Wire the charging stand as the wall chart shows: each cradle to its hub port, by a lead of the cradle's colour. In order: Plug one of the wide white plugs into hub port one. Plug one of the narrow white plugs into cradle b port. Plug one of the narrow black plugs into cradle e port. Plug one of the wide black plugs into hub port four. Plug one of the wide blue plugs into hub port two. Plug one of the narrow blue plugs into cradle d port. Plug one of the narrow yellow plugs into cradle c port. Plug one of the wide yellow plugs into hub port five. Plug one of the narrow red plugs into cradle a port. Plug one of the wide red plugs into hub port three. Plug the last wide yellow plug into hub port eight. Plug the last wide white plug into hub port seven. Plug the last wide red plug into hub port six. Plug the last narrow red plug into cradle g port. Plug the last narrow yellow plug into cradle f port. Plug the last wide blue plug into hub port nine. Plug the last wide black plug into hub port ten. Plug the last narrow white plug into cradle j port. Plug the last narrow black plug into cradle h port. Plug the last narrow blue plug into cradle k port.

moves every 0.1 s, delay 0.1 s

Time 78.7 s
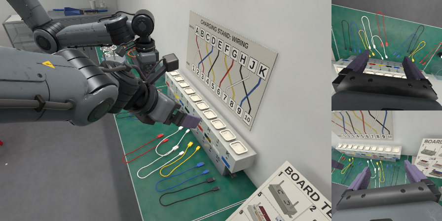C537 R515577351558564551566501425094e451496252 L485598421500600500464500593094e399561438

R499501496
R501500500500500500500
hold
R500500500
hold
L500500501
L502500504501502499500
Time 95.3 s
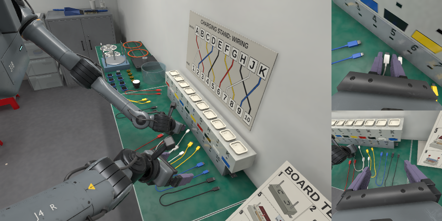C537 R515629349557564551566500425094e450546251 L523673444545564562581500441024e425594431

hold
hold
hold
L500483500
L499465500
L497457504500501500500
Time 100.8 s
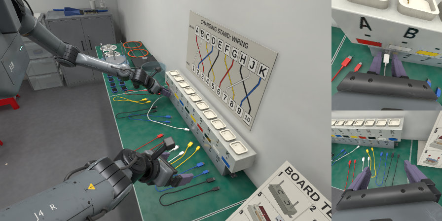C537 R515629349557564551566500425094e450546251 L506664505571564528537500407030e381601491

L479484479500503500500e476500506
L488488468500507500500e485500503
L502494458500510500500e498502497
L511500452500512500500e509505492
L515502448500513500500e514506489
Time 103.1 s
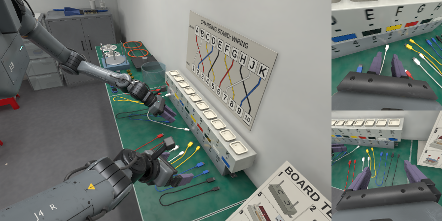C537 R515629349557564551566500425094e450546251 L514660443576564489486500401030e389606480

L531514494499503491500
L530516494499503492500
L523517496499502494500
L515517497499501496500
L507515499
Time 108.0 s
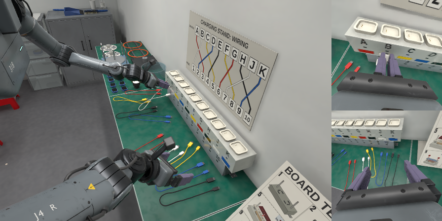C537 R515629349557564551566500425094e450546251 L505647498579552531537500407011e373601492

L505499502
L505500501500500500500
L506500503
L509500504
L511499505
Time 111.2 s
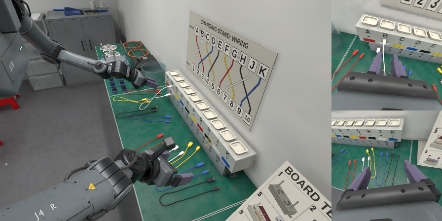C537 R515629349557564551566500425094e450546251 L487639486576556533540500408029e360599495

L463504467498498505500
L464505468499498504500
L470506473499498504500
L478507480499498503500
L489505489
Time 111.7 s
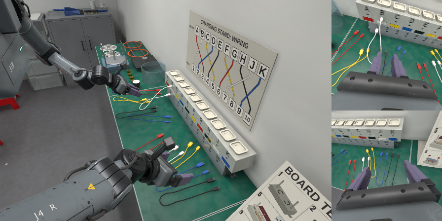C537 R515629349557564551566500425094e450546251 L468641469570563533543500410029e355600493

hold
L500500501
hold
hold
hold
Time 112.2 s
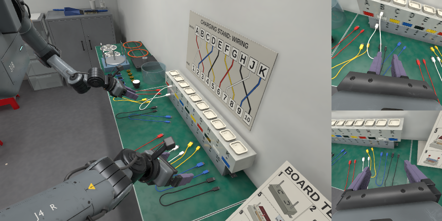C537 R515629349557564551566500425094e450546251 L465642466569564533543500410029e355602492

L513502506500500500491e502501499
L526505513e506502498
L533507516e509503497
L533509516e511505494
L526517512499501501500e509507492
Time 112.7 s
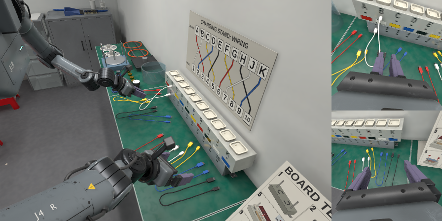C537 R515629349557564551566500425094e450546251 L476645472569564534544501410020e358603491

L519524508e508507491
L512528505e507507491
L508530504e506506491
L507531502e506506490
L507530502
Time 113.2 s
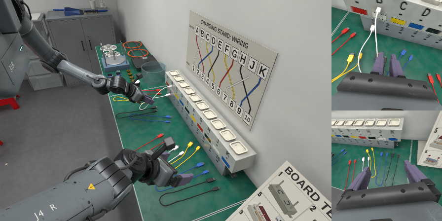C537 R515629349557564551566500425094e450546251 L485659476569565533543500410020e363607486

L506528502
L504524502
L502518501
L501513500
L500507500
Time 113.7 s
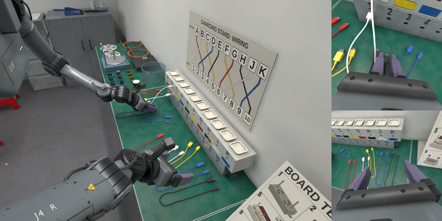C537 R515629349557564551566500425094e450546251 L487672477569565533543500410020e367609481

hold
hold
hold
L499500499
hold
hold
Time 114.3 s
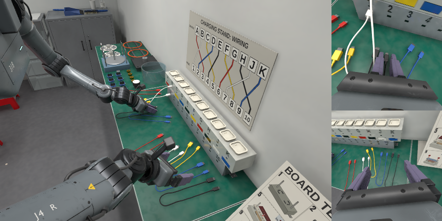C537 R515629349557564551566500425094e450546251 L487673476569565533543500410020e367609481

hold
L500500500500500500479
hold
hold
hold
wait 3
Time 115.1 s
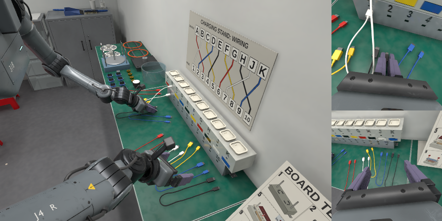C537 R515629349557564551566500425094e450546251 L487673476569565533543500410012e367609481

hold
L495487498
L490474495
L488467495
L491462496e488493511
L495457498500501500500e492493510
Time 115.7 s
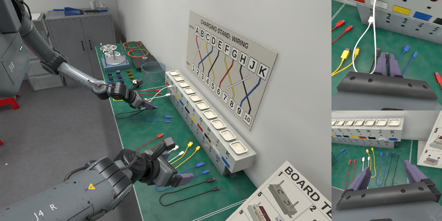C537 R515629349557564551566500425094e450546251 L483664475569565533543500410011e363607485

L501455498e498493510
L512460494500501500500e510498504
L523470487e522504495
L532486478500501500500e533508486
L539500474500502500500e539508481
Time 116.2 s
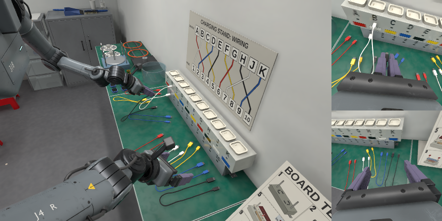C537 R515629349557564551566500425094e450546251 L487642471569565531541500409011e366606487

L542505473500502499500e541506478
L541505473500502499500e540504476
L540506473500502500500e539502474
L539505474500502500500e537500474
L532504479
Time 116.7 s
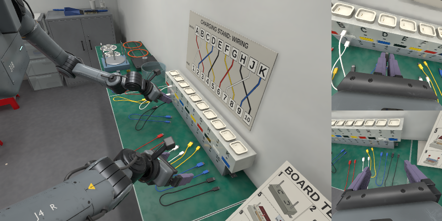C537 R515629349557564551566500425094e450546251 L510644457570565529538500408011e388608475

L524504487500501500500
L518506495
L514506500
L508503501
L502501500
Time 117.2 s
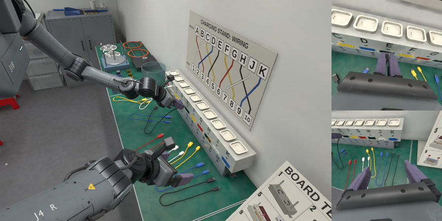C537 R515629349557564551566500425094e450546251 L523647451571565528537500407011e400607467

hold
hold
L501500501
L503500502
L504500502
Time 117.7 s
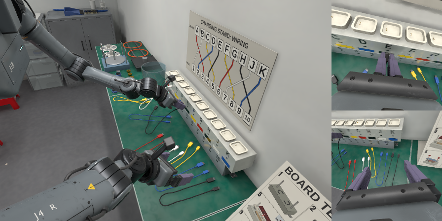C537 R515629349557564551566500425094e450546251 L524647451571565528537500407011e401607467

L505500502
L507500502
L508499502
L511498504
L513498505
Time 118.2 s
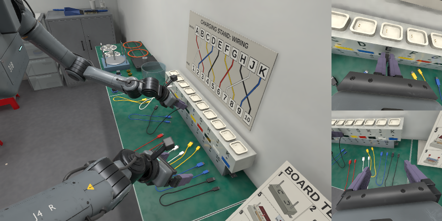C537 R514629349557564551566500425094e450546251 L526647452570565528537500407012e403606466

L511497505
L509497504
L505497503
L501497501
L499497500
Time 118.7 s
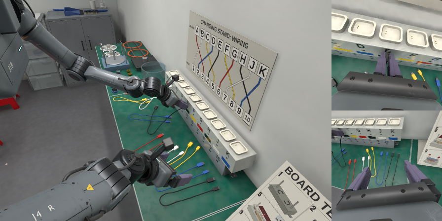C537 R514629349557564551566500425094e450546251 L527648452570566528537500407011e404606465

L497498499
hold
hold
hold
L498500499500500500518
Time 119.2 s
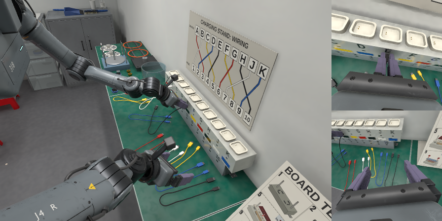C537 R515629349557564551566500425094e450546251 L527647452571564528537500407011e403606466

hold
hold
hold
hold
hold
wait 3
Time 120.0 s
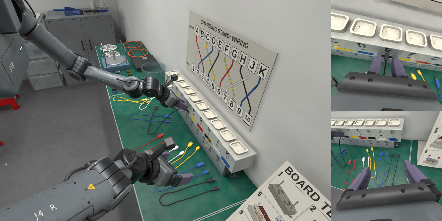C537 R515629349557564551566500425094e450546251 L526647452571564528537500407029e403606466

hold
L489492496e491503503
L477484493e484505509
L468484495
L464486501500498500500
L460492511500496500500
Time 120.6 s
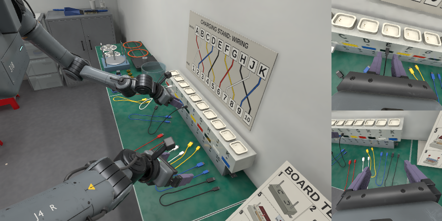C537 R515629349557564551566500425094e450546251 L518642450571564528537500407029e397608470

L458499519500496500500
L456502522500495500500
L456502523500494501500e474491527
L458501523500495501500e475490525
L457501522501495500500e477487526
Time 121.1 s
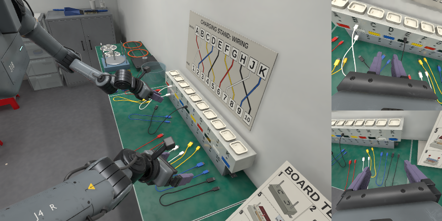C537 R515629349557564551566500425094e450546251 L494640459569564534544500410029e382605485

L456502523501495500500e479484525
L458503523500494500500
L466506519500495500500
L475508514500496500500
L487505507
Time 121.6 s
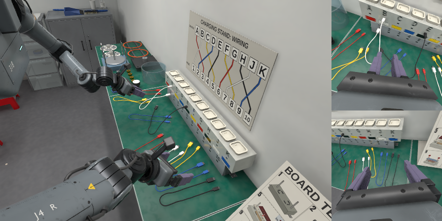C537 R515629349557564551566500425094e450546251 L471641470565564540552500415029e369597497

L496502503
L500501501501499500500
hold
hold
L513501506500495500476
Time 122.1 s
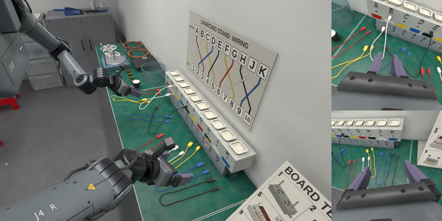C537 R515629349557564551566500425094e450546251 L468643471564564542554500416029e368597498

L526503511500491500500
L534504513500489501500
L534506514500488501500
L532509514500488500500
L528514512500488500500
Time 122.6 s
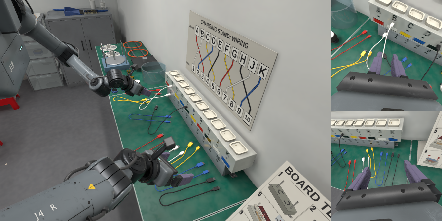C537 R515629349557564551566500425094e450546251 L481645477556565552567500426022e381601491

L519521508500491500500
L512527505500494500500
L506530504500494500500
L505530503500495499500
L506530502500496499500
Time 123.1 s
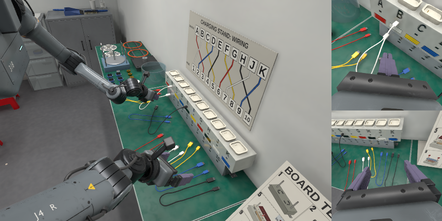C537 R515629349557564551566500425094e450546251 L491657482546565561579501439001e390606479

L505529502500496500500
L502522503500496500500
L498514504
L493507506
L490502508500500500529
